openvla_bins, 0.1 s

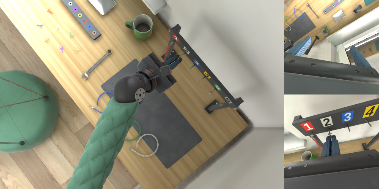R 107 -107 898, 68 -48 56, 62 78 -9, 3. L -126 -399 659, 0 11 99, 11 -99 11, 110. Camera 1200, 0 -11 -99

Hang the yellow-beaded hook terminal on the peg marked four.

125 130 127 128 128 128 10 128 128 128 128 128 128 255
